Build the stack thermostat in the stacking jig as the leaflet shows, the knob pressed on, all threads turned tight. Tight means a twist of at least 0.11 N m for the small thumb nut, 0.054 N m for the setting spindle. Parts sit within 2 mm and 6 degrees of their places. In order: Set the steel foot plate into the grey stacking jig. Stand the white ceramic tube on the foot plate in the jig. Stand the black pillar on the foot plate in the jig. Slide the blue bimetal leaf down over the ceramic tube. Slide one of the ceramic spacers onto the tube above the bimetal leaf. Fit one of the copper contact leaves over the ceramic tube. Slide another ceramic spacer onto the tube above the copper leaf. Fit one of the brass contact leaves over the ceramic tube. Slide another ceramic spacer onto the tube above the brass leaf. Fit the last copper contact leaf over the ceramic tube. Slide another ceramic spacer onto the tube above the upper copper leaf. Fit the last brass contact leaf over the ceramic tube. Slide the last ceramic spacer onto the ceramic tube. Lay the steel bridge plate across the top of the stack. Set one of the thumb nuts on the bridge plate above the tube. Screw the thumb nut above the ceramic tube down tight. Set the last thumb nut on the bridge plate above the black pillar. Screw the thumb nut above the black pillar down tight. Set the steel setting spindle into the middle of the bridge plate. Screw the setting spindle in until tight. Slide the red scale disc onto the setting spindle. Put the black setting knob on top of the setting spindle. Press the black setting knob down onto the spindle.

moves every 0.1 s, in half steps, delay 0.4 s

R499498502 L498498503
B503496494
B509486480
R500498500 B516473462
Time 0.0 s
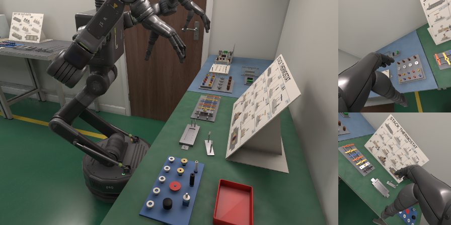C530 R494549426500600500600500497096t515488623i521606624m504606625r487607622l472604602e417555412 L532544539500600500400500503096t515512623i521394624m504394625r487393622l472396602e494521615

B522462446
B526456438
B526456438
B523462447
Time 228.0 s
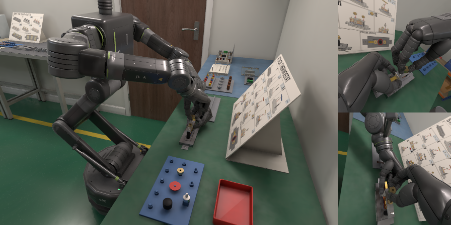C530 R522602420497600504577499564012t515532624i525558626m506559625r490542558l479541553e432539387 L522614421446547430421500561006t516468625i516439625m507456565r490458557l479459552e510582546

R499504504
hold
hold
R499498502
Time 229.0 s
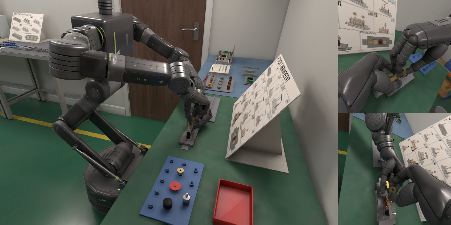C530 R522605420497600504576499564012t515532624i525558626m506559625r490542558l479541553e432540387 L522614421446547430421500561006t516468625i516439625m507456565r490458557l479459552e510582546

R498498503500570500500e486482499
R498498503500570500500e487502498
R499500504500574500500t504508498i498494498m500498499r500501499l500500499e495524496
R499498504500582500500e510532500
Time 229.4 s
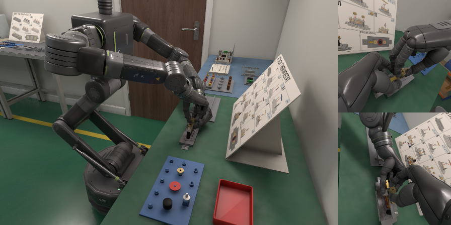C530 R521605420500600500589500547011t514532624i525558626m506559625r490542558l479541553e429536387 L522614421446547430421500561006t516469625i516439625m507456565r490458557l479459552e510582545

R500498503500590500500
R500498503500594500500
R500498503500596500500 Lt499491497i500504499
R499498504500596500500
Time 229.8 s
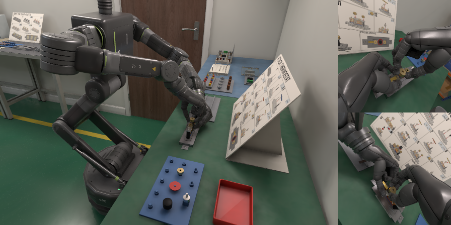C530 R521606420500600500600500500011t514532624i524558626m506559625r490543557l478541552e429538386 L522614421446547430421500561006t515469625i516439625m507456565r490458557l479459552e510582545

R499498504499582502500t502505499i499496499m500499500e567496526
R499496504499550502500t500501500i500499500
R498494503499504502500t500499500i500501500m500501500
R497494500499448502500t500499500i500502500
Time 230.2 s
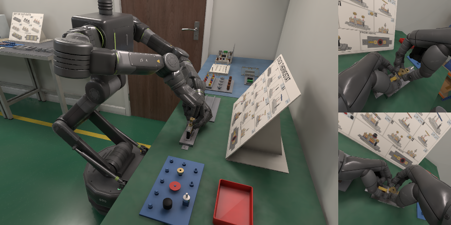C530 R521606420501600501582500442011t515532624i524558626m506559625r490543557l478541552e438540389 L522614421446547430421500561006t515469624i516439625m507456565r490458557l479459552e510582545

R497492500499410502500t500498500i500502500m500502500
R499492502500394500500t500497500i500502500m500502500e423498474
R499494502500398500500t500496500i500503500m500504500e443488483
R499496502500406500500t500498500
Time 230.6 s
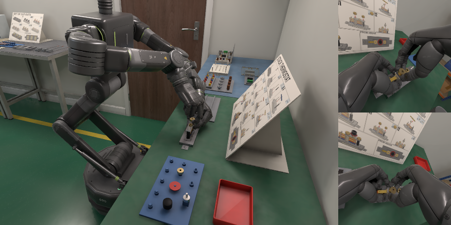C530 R521605421500600500571500430014t514531624i524560626m506561625r490543557l478541552e443539391 L522614421446547430421500561006t516468624i516439625m507456565r490458557l479459552e510582545

R499498502500416500500i500505500r500499502l500499502 L500498503
R500498500501422498500t501500500i500503500r500498504l501498503
R500498500501424498500i500502499r500500504l501499505
R500500500501426498500r500500504
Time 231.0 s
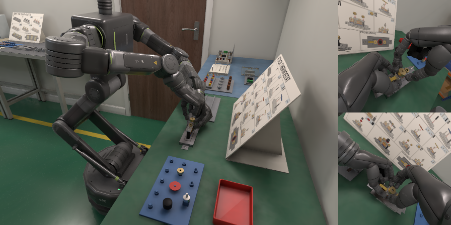C530 R521605421499600499599501489021t514528624i524563626m506564625r490543557l478541552e431538387 L522614421446547430421500561006t515468624i515439625m507456565r490458557l479459552e510582545

R500500503500426500500t500502500i500496500m500498500r500499505l500500504e518534503
R499502504500446500500t500505500i500495500m500495500
R499502504t500505500i499494500m500495500
Rt500505500i499494500m500494500
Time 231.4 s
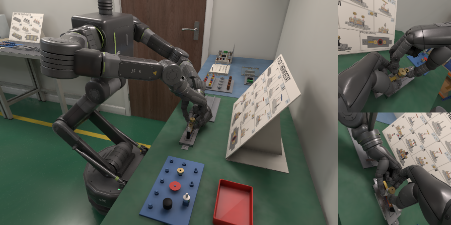C530 R521605420500600500592500539023t515527624i524566626m506566626r490542561l479540556e428539386 L522614421446547430421500561006t515468624i515439625m507456565r490458557l479459552e510582545

Rt500499500i500494500m500494500
R499498502500522500500t500499500i500499500m500494500
R499500502500550500500t501506499i499497499m500499499
R497500500500572500500t501512497i499497498m500499498r500500497l501500498
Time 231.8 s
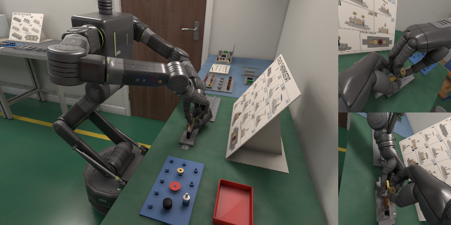C530 R522605420500600500577500564014t515531625i524560626m506560626r490540566l478539559e431543387 L522614421446547430421500561006t515468624i515439625m507456565r490458557l479459552e510582545

R496498502500576500500i499496498
R498498503500578500500t502509497m500497498r500500497l501500497e490510497
R499498504500580500500t502507498i499494498m500495498r500500497e504528501
R500498503498588499500l500500498e519536504
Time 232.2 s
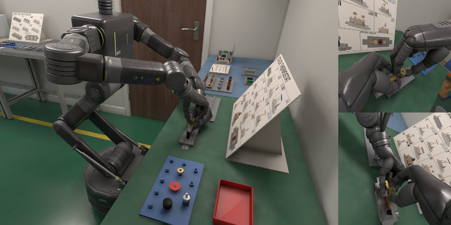C530 R522605420500600500591500542013t514531625i524559626m506559626r490540565l479539559e428542386 L522614421446547430421500561006t515468624i515439625m507456565r490458557l479459552e510582545

R500498503498600499500r500500497l500500498
R500498503500610500500
R499498504500614500500i499495499m500496499l500500498
R499496504500586500500t501503499i500498499m500498499l500501500
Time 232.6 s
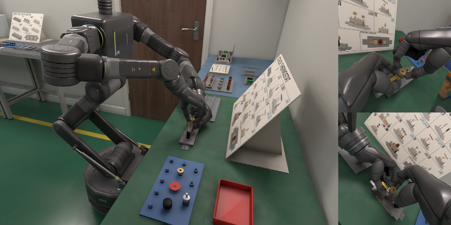C530 R521606420500600500600500491012t514532624i524559626m506559625r490540561l479540555e428545386 L522614421446547430421500561006t515468624i515439625m507456565r490458557l479459552e510582545

R499496504497548500500t500500499i500501500m500501500r500500501l500500501
Rt500499500
Rt500499500i500502500m500502500
R499498502t500498501i500502500m500502500
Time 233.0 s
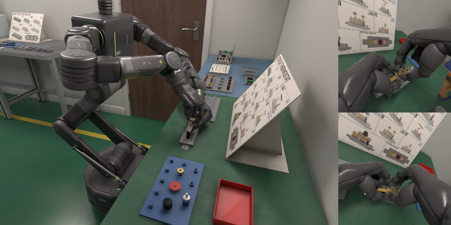C530 R521605420501600500572500430013t514532624i524559626m506559626r490540559l478540553e440548390 L522614421446547430421500561006t515468624i515439625m507456565r490458557l479459552e510582545

Rt501496500i500504500m500504499
Rt501498500i500504500
Rm500503500r500500502l500500502
hold
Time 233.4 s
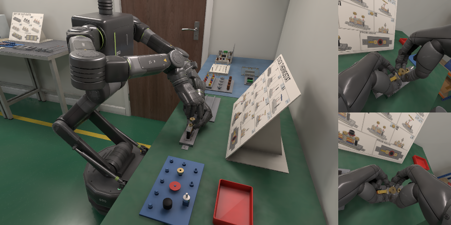C530 R521605420500600500567499426017t514530624i524562626m506562626r490540560l478540555e442548391 L522614421446547430421500561006t515468624i515439625m507456565r490458557l479459552e510582545

Rr500500502
Ri499500500r500500502l501500502
Rr500500502
Rr500500502
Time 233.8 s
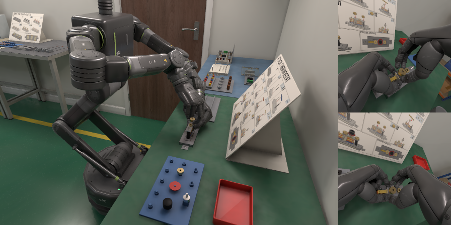C530 R521605420500600500567500426023t514528624i524566626m506566625r490540562l478540556e442548391 L522614421446547430421500561006t515468624i515439625m507456565r490458557l479459552e510582545

Rr500500502l500500502
hold
R499496502500488500500
R499494502502448501500
R499492502502410501500e427490475
R497492500501390498500e417488475
R499492502501390498500e432484481
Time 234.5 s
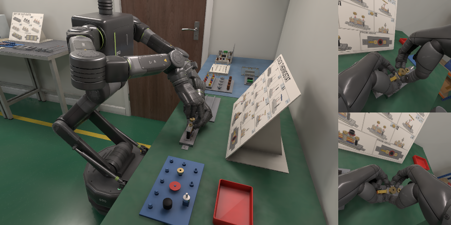C530 R521605420500600500568500427023t514528624i523566626m506566626r490540566l478539560e442548390 L522614421446547430421500561006t515468624i515439625m507456565r490458557l479459552e510582545

R499496502501400498500e458488490 L499498502
R500498503501410498500
R500498503501416498500
R499500502501416498500
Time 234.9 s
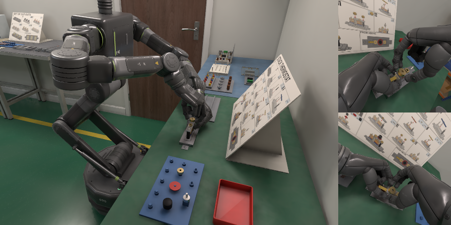C530 R521605420499600500596501473023t514528624i523566626m506566626r490540566l478539560e432547387 L522614421446547430421500561006t515468624i515439625m507456565r490458557l479459552e510582545

R500500500501416498500
R500502503501432498500t501505500i500494500m500494500
R499500504501460498500
R498500503498486499500t500504500i500494500m500494500
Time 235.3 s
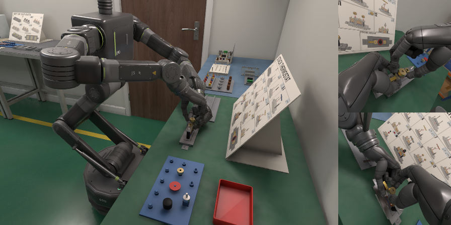C530 R521605420499600500592501538023t514528624i523566626m506566626r490540566l478539560e427546386 L522614421446547430421500561006t515468624i515439625m507456565r490458557l479459552e510582545

Rt500499500i500494500m500494500
R499500502500516500500t500501500i500497500m500499500
R499500502500546500500t501506498i500498498m500498498l501500499
R497500500499570502500t501510497i499498498m500497497r500500497l501500497
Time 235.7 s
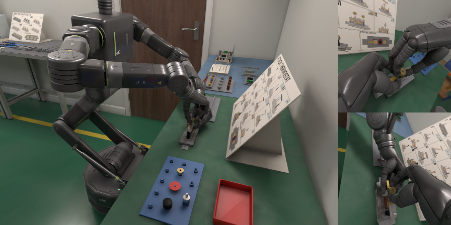C530 R521605420500600501577500564015t515530625i524560626m507560626r490540566l478539560e430548386 L522614421446547430421500561006t515468624i515439625m507456565r490458557l479459552e510582545

R498498503499582502500t501509498
R499498504500584500500i499496499m499495498r500500497l500500497e496502499
R500498503501586498500m499494498r500500497l500500498e503526502
R500498503500594500500r500500497l500500498e520546507
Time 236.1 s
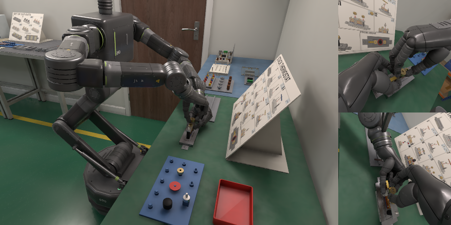C530 R521606420500600500590500544013t515532624i524559625m507560625r490540565l479539558e427547386 L522614421446547430421500561006t515468624i515439625m507456565r490458557l479459552e510582545

R499498502500606500500r500500497l500501498
R500498503498616499500
R500496503498614499500t501505499i500498500m500496499r500501499l500500499
R499496504500580500500t500502500i500499500m500498500
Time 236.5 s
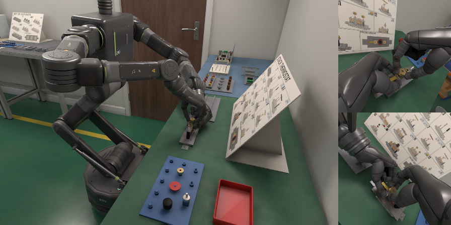C530 R521606421499600501599501489012t514532624i524558625m506560625r490540561l479540555e428550386 L522614421446547430421500561006t515468624i515439625m507456565r490458557l479459552e510582545

R498494503499534502500t500499500i500501500m500501500r500500501l500499501
R499494502499472502500
R499492502499422502500t500498500i500502500m500501499e440482477
R497492500500394500500t500497500i500503500m500502499e421478473
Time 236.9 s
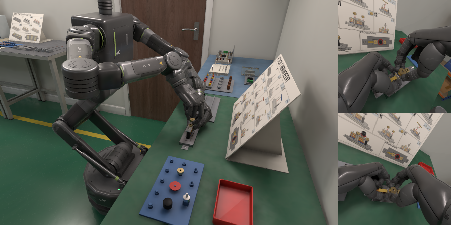C530 R522605421501600501570500429013t514532624i524558626m506561626r490540559l478540553e440555390 L522614421446547430421500561006t515468624i515439625m507456565r490458557l479459552e510582545

R496492502500388500500t500496500i500504500m500503500e428480477
R499496502501392498500t500498500e449482485
R502498501501400498500i500503500m500502500r500500502l501500502
R502498501501408498500t501501500
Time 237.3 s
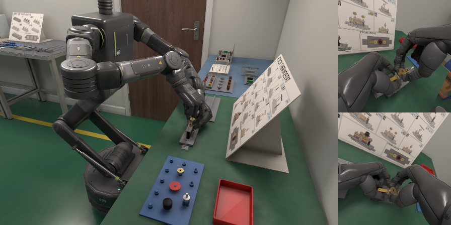C530 R521605421499600500591501458018t514529624i524561626m506563625r491540560l478539555e433553388 L522614421446547430421500561006t515468624i515439625m507456565r490458557l479459552e510582545

R500498500501412498500r500500502l500500502
R500500500501412498500i500501500r500500502l500500502
R500500503501430498500t500506500i500495500m500495500r499500504l500500503
R499502504501458498500
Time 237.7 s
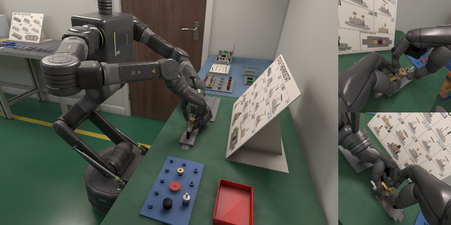C530 R521605421499600500597501524023t514527624i524565625m506566625r491540562l479539556e426550386 L522614421446547430421500561006t515468624i515439625m507456565r490458557l479459552e510582545

Rt500505500i500494500m500495500
Rt500499500i500494500m500495500
R499500502498518499500i500494500m500499500
R499500502499548502500
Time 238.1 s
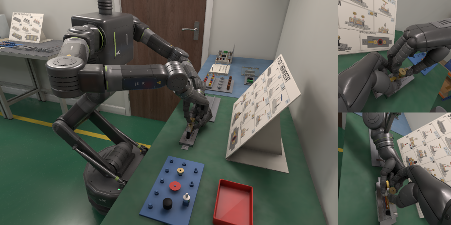C530 R522605420500600501577500564016t515531625i524562626m506562625r490540565l479539559e430552387 L522614421446547430421500561006t515468624i515439625m507456565r490458557l479459552e510582545

R499500502499574502500t501508498i499499499m500497499r500501499e473484493
R499498502500584500500t501509498i499498498m500496498r500500497l500500498
R499498502498586499500i499497498e493510500
R500498503500590500500t501508498m500495498r500500497l501500497e506540505
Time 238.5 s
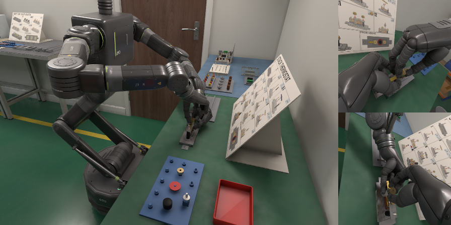C530 R522605421500600500580500559014t515529625i524557626m506560626r490540566l479539559e429552387 L522614421446547430421500561006t515468624i515439625m507456565r490458557l479459552e510582545

R500498503500600500500i499496499r500500497
R500496503500610500500l501501498
R500496503498616499500m499495498r500500497l500501498
R500496503498608499500t501505499i499497499m499496499r500500498l500500499
